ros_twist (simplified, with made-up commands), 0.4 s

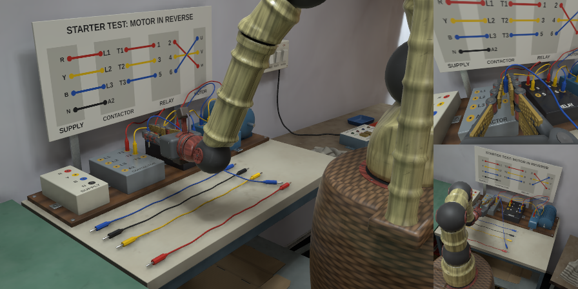R 681 91 145, 98 -19 -10, -19 -98 -1, 11. Base. Camera -239 847 561, 63 -69 -35, -74 -67 -1

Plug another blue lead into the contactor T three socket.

twist: {linear: {x: 0.057, y: -0.001, z: -0.046}, angular: {x: 0.00, y: -0.02, z: 0.09}}
gripper: {position: 0.000}
cmd_vel: {linear: {x: 0.000, y: 0.000}, angular: {z: 0.000}}
